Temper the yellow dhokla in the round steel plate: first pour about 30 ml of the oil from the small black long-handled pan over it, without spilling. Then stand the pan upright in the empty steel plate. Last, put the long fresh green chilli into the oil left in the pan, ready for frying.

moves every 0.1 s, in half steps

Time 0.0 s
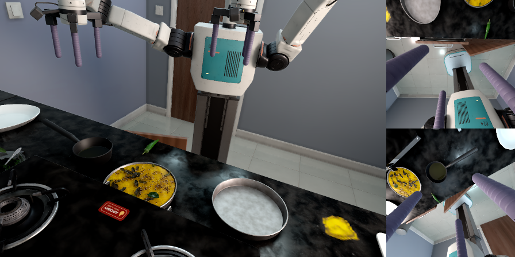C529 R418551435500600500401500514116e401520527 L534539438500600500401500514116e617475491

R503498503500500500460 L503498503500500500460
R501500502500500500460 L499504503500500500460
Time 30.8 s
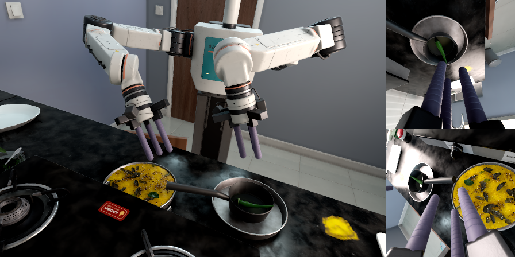C529 R487597385547577456431501428046e411539500 L548588383535591480555496583032e605518454

hold
hold
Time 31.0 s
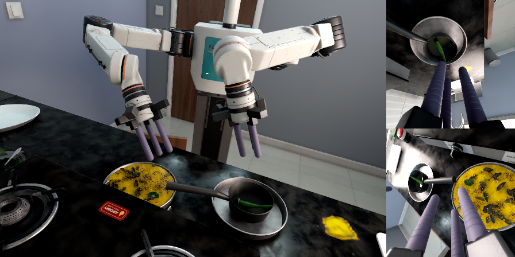C529 R487597385547577456431501428046e411539500 L548588383536591481555496583032e605518454

L503498501
hold
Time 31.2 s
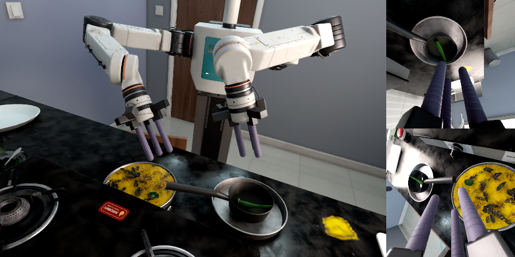C529 R487597385547577456431501428046e411539500 L548588383536591481555496583032e605518454

hold
hold
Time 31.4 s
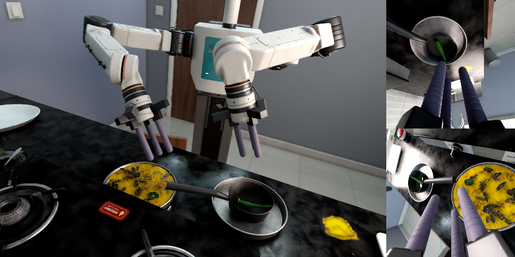C529 R487597385547577456431501428046e411539500 L548588383536591481555496583032e605518454

hold
hold
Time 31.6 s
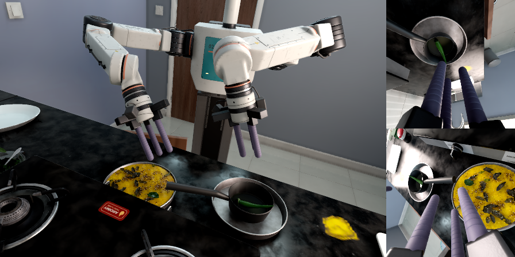C529 R487597385547577456431501428046e411539500 L548588383536591481555496583032e605518454

hold
hold
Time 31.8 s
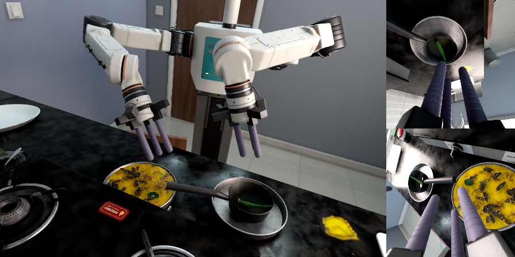C529 R487597385547577456431501428046e411539500 L548588383536591481555496583032e605518454

hold
hold
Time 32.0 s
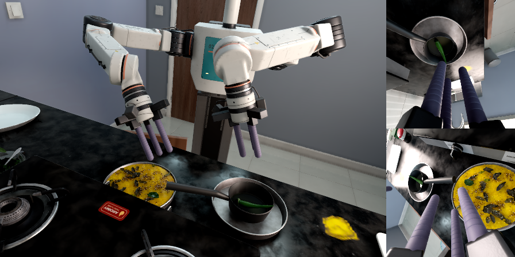C529 R487597385547577456431501428046e411539500 L548588383536591481555496583032e605518454

hold
hold
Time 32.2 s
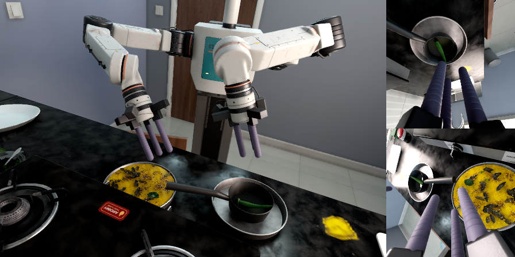C529 R487597385547577456431501428046e411539500 L548588383536591481555496583032e605518454

hold
hold
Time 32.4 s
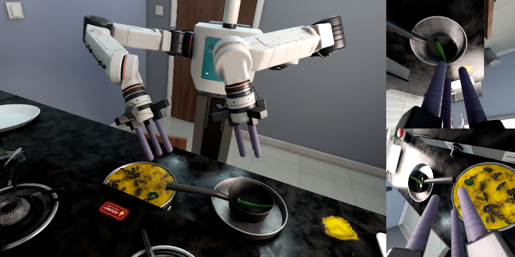C529 R487597385547577456431501428046e411539500 L548588383536591481555496583032e605518454

done
